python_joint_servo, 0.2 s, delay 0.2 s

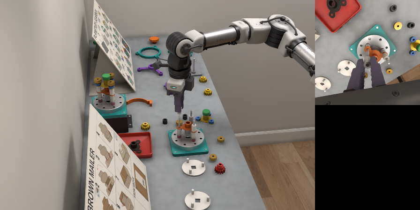R joints 76 104 -85 97 -75 93 50, 705 -228 956, 0 0 -100, -47 -88 0, 13. Torso joints 579. Base. Camera 900 930 1740, -9 -83 -55, -99 12 -3
arm.servo_j([1.327, 1.822, -1.487, 1.689, -1.313, 1.621, 0.865])
arm.gripper.move(0.013)
torso.move(0.579)
base.move(0.000, 0.000, 0.000)

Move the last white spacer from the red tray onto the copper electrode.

arm.servo_j([1.326, 1.816, -1.495, 1.692, -1.319, 1.615, 0.867])
arm.gripper.move(0.000)
